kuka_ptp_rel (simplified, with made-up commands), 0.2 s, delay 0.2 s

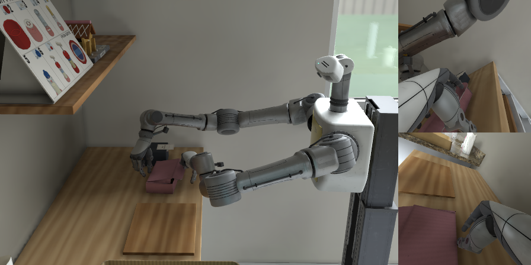R joints 71 22 -33 46 75 -80 -30, 808 -111 901, -17 -1 -98, 50 86 -10, 8, tips 16 34 135, 17 68 136, 7 47 80, -11 43 71. L joints 73 33 -92 98 -1 -20 84, 627 -155 893, 23 -42 -88, -43 77 -48, 61, tips 10 1 134, 16 -104 135, 7 -47 80, -10 -44 71. Torso joints 669. Base. Camera 402 1596 1784, 10 -92 -37, -99 -10 -1

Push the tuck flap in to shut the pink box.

R: PTP_REL {A1 -0.33, A2 0.09, A3 -0.08, A4 1.06, A5 -0.29, A6 -0.70, A7 1.91}
L: PTP_REL {A1 -0.02, A2 -0.06, A3 0.01, A4 -0.17, A5 0.02, A6 0.11, A7 -0.03}
L: GRIP(61.1)
